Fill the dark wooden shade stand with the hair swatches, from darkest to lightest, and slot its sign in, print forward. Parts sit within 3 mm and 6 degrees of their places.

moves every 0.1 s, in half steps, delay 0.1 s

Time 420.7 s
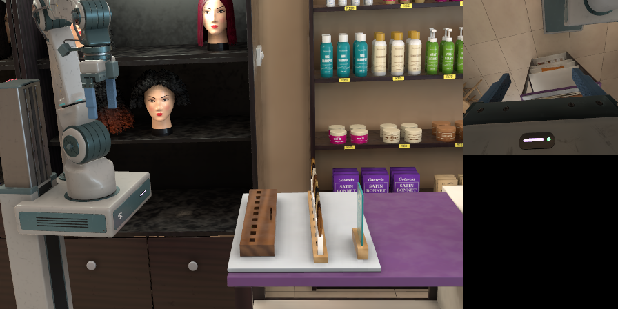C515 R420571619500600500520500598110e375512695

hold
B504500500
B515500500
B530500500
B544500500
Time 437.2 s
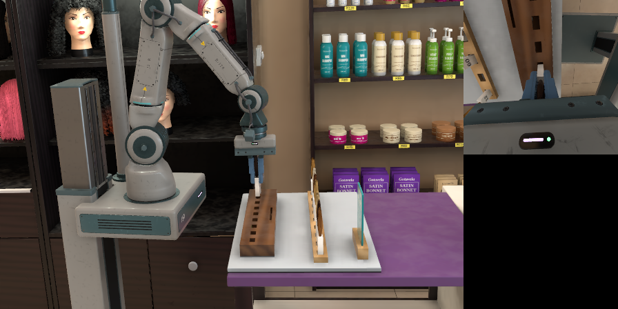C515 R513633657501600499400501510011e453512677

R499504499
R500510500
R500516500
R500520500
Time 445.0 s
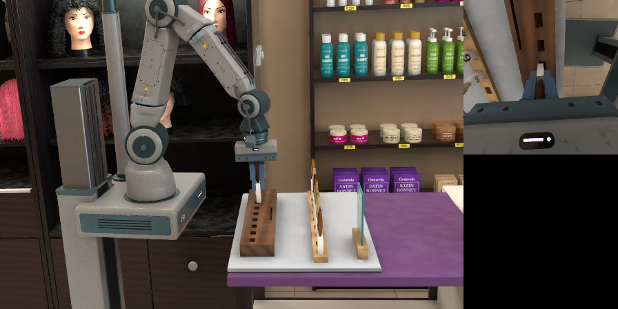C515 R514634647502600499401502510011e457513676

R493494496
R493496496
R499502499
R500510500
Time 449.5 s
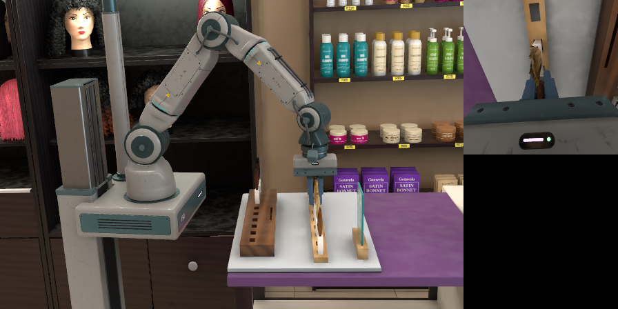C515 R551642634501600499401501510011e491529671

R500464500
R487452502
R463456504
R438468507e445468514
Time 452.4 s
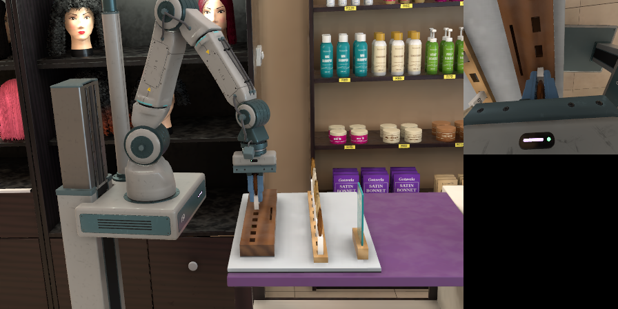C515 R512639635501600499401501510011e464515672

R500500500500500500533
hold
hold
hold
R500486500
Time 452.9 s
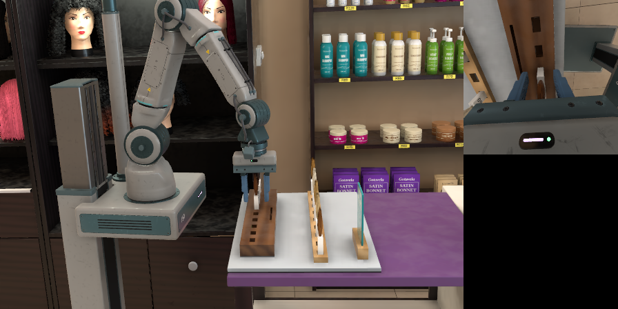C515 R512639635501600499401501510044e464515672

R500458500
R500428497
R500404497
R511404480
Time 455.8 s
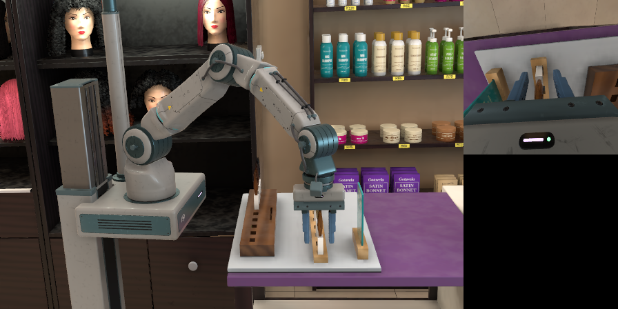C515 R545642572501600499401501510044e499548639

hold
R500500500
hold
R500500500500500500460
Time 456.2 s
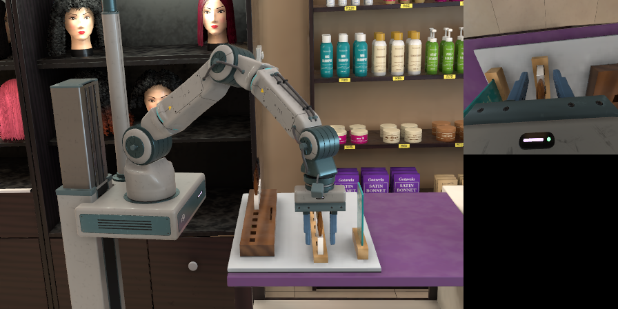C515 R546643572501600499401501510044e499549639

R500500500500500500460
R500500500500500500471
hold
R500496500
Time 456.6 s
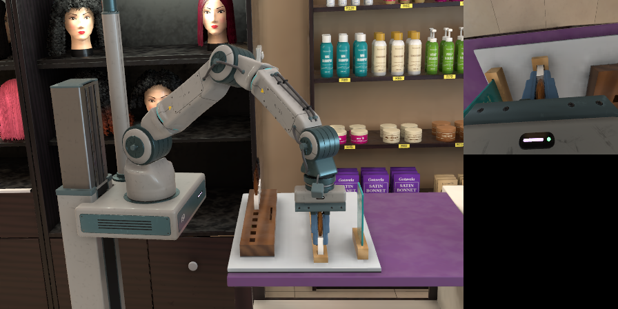C515 R546643572501600499401501510011e499549639

R499476501
R496456504
R486448520
R474454539
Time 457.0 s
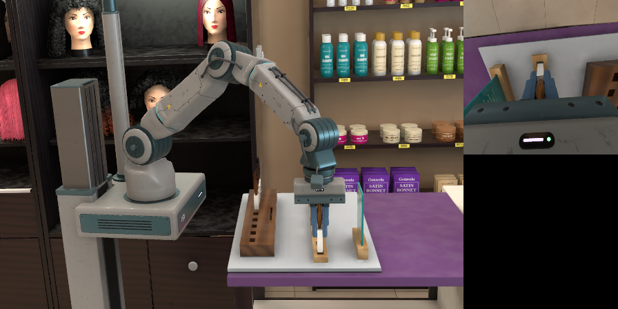C515 R545637573501600499401501510011e498546640

R461468562
R449482581
R443492589e455438565
R443496592e452444562
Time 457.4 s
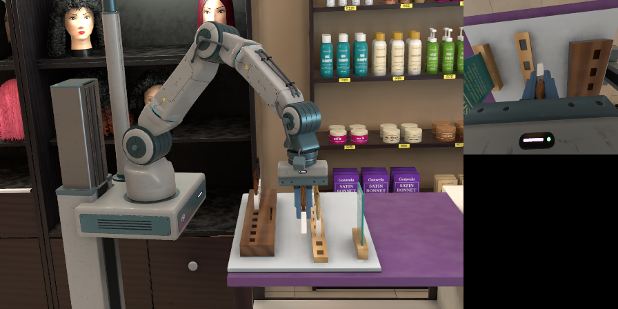C515 R536631587501600499401501510011e490535649

R443498592e448448555
R442500591e443454551
R442502591503500500500e441458548
R443504589
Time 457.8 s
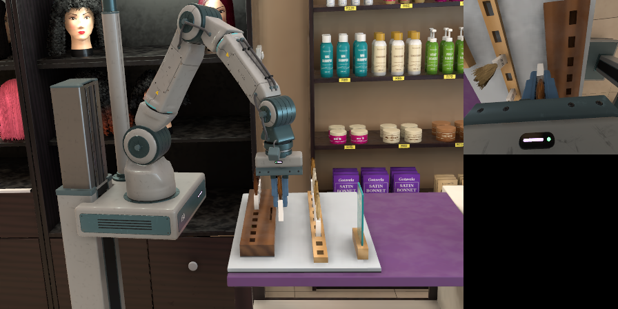C515 R524631606501600499401501510011e479523662

R449504584
R454508575
R465510558
R476512537
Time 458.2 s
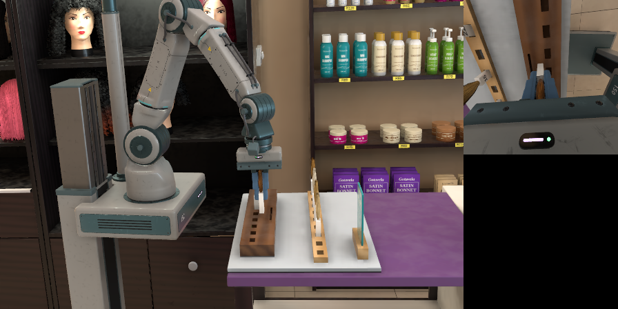C515 R514632623501600499401501510011e467517669

R489508517
hold
R500500500
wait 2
R497496497
R496494496
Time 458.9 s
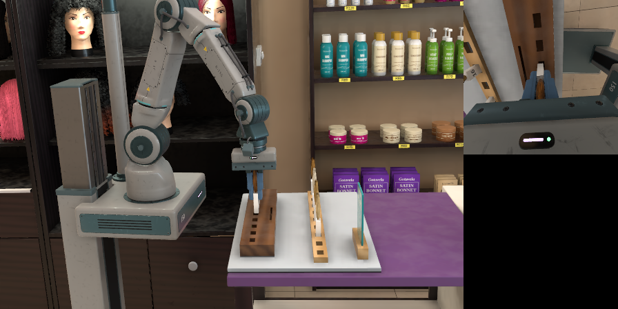C515 R511634626501600500401501510011e464515671

R497498497
R499504499499500501500
R500510500
R500516500
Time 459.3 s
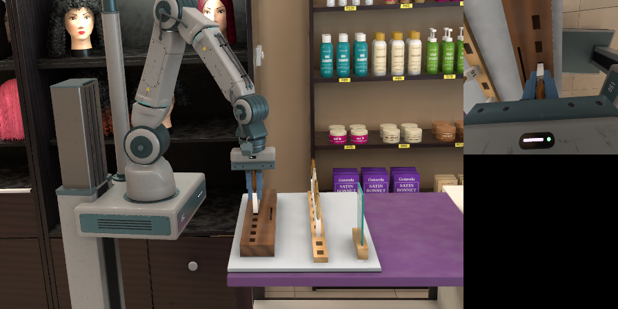C515 R511634625501600499401501510011e464515671

R500520500
R500522500
R500518500
R500514500
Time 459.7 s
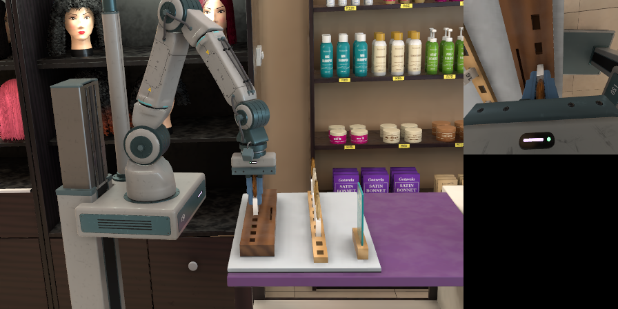C515 R511637625500600499401500510011e466516670

hold
R500502500
hold
hold
R500500500500500500533
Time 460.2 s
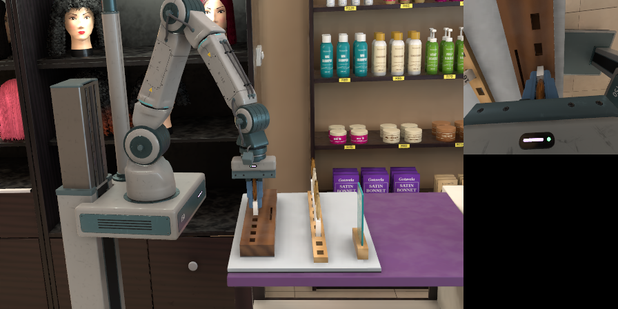C515 R511639625501600499401501510011e468517670

hold
hold
hold
R500486500
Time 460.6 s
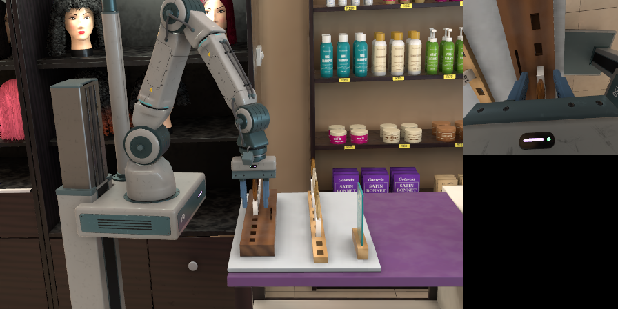C515 R511639625501600499401501510044e468517670

R500460500
R500432500
R500410500
R512406511
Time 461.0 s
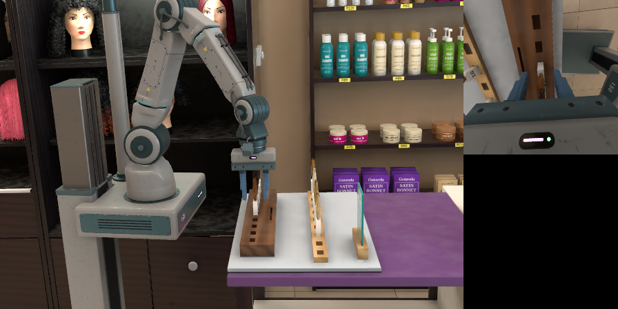C515 R511632625501600499401501510044e462515671

R529418530
R551444551
R567472566
R573492574
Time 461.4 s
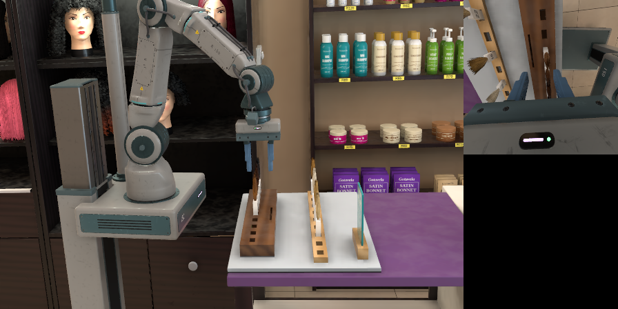C515 R516615631501600499401501510044e452512674

R574502576
R574506576
R574510576
R574510576e552516527
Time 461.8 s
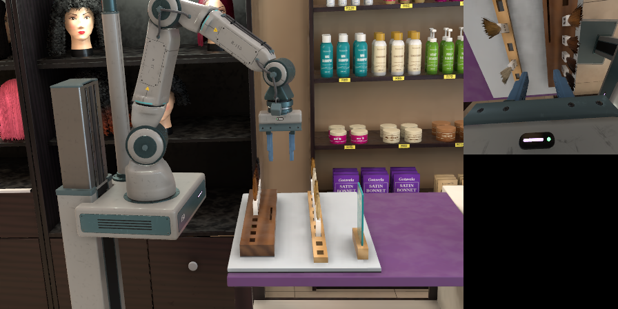C515 R532614647500600499401500510044e460514677

R574512576
R573520574
R569532570
R554554556
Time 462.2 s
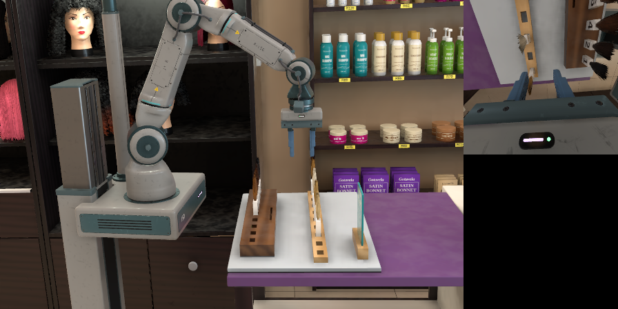C515 R547617663500600499401500510044e471518683

R532578533
R513590512
R504586501
R500566500
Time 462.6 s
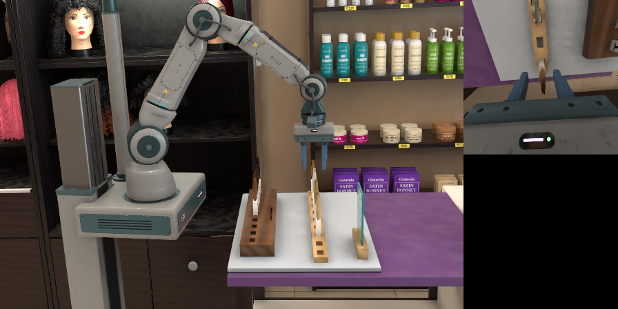C515 R555632671500600499401500510044e483524686

R499544499
R497524500
hold
hold
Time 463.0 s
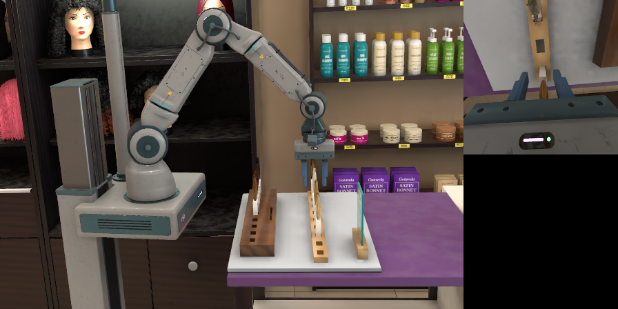C515 R555642671500600499401500510044e489527686

hold
hold
R501500499500500500460
R501500499500500500460
R500500500500500500460
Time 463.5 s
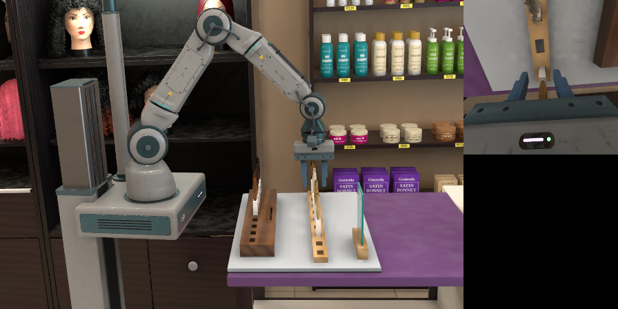C515 R555643671500600499401500510042e489527686

R500500500499500499488
R501496499
R499476499
R493456499
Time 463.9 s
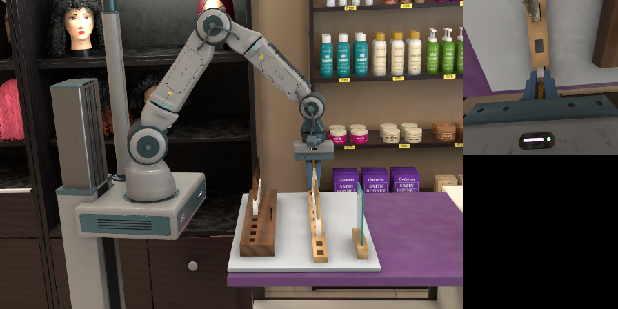C515 R555643671500600499401500510011e488527686

R476448491e456474500
R457456476e452472493
R448470448e456474480
R448480418e465480470
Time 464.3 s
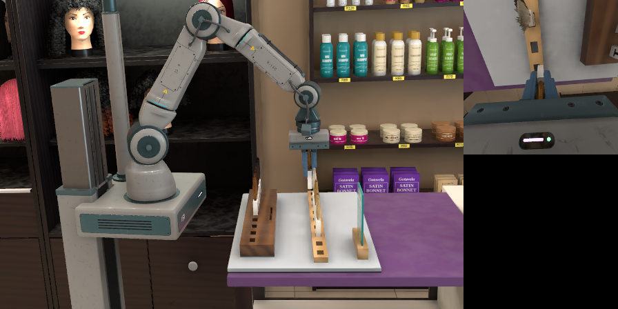C515 R550633669501600499401501510011e480522685

R453490401501500501500e478488465
R459496398
R462498398
R462498398
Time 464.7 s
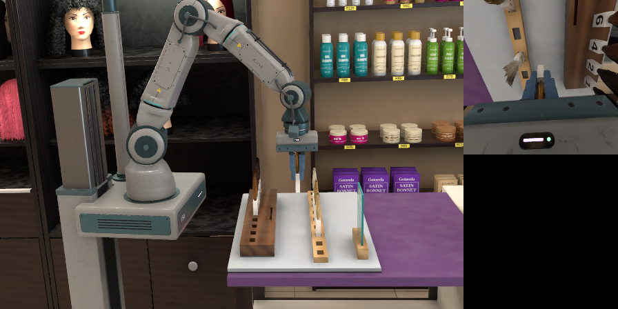C515 R540630650501600500401501510011e475519678

R455500399
R448502404
R437502413
R427504423500500500500
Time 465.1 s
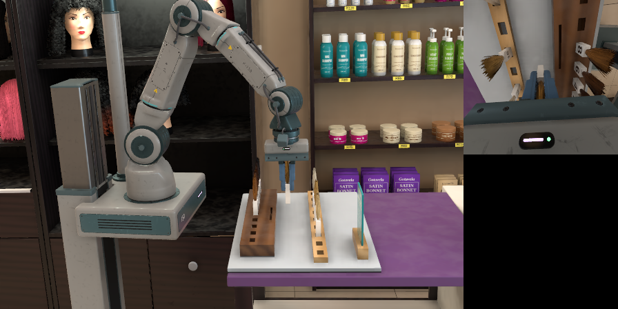C515 R531631629501600499400501510011e473519671

R419506443
R421508461
R436508481
R455508493
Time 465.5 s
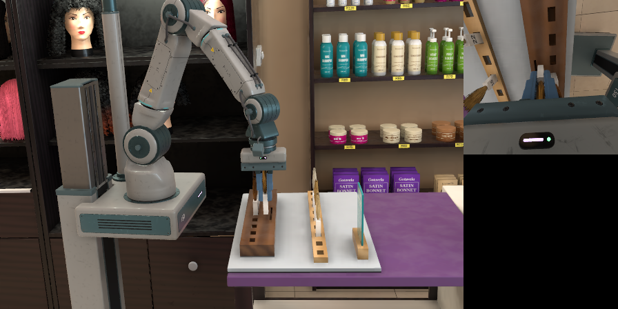C515 R515632616501600500400501510011e468517666

R477504498
R492502500
hold
R500500500
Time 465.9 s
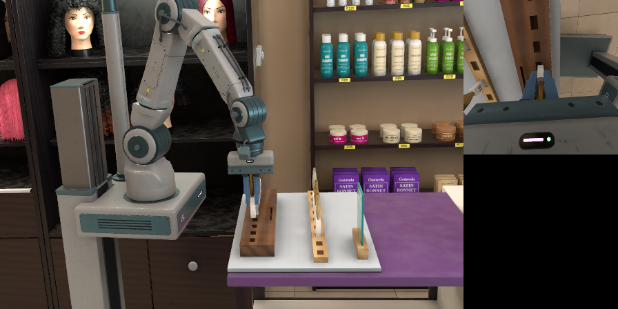C515 R509633615501600499400501510011e465516666

hold
R504500496
R507502493
R505504494
R503506497
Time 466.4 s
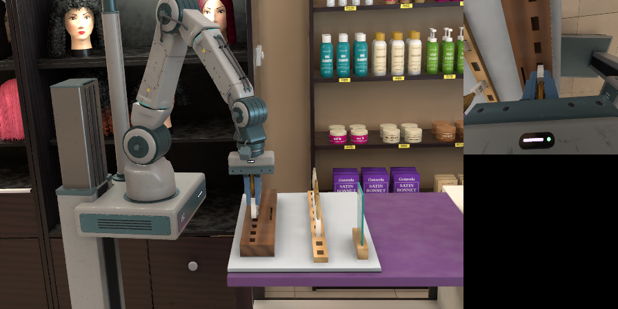C515 R510633614501600499400501510011e466517665

R500510500e511504503
R500514500
R501520501
R500522500
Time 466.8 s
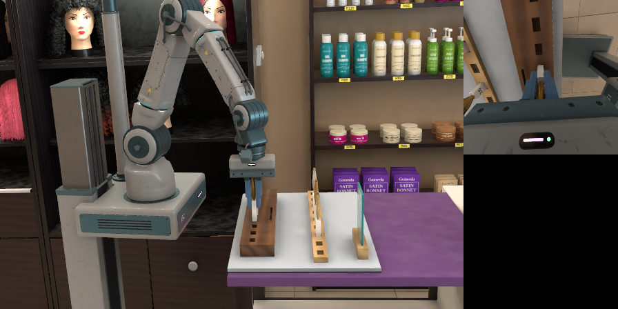C515 R510635614501600499400501510011e468518665

R499518499
R500512500
R500508500
hold
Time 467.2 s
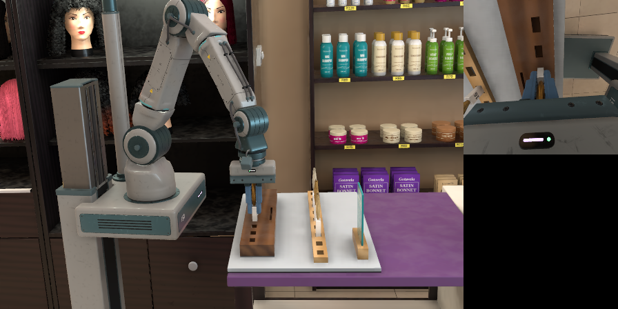C515 R510639614501600499400501510011e470519664

hold
R500502500500500500533
hold
hold
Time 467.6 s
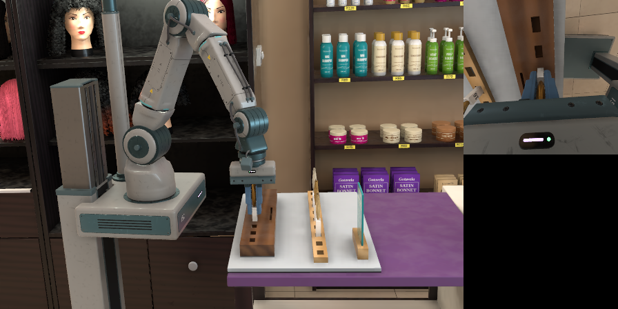C515 R510639614501600499401501510025e470519664

hold
R500484500
R500460500
R500430500
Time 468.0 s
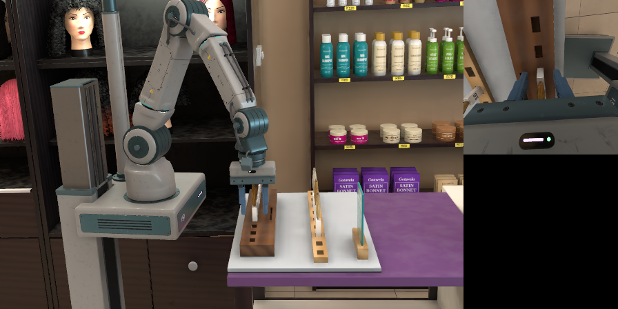C515 R510638614501600499401501510044e470519664

R500408500
R514406502
R541418506
R571444512
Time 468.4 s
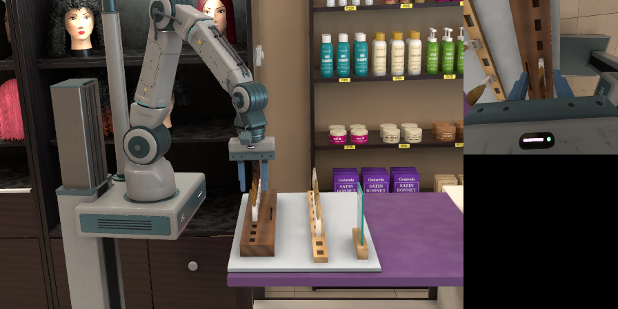C515 R511621614501600499401501510044e460515668

R592476516
R604502518
R607514518
R604522518e579534501
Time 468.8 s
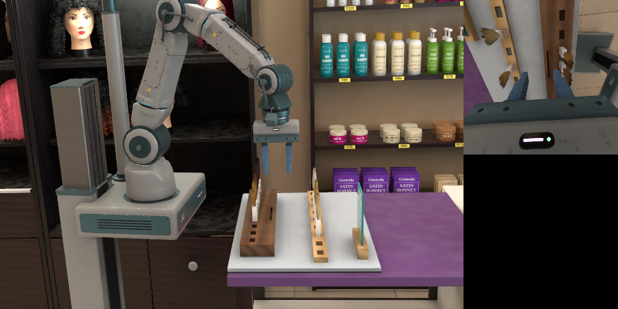C515 R528614617501600499400501510044e467517669

R597534517
R577556515
R544582509
R516592501499500499500
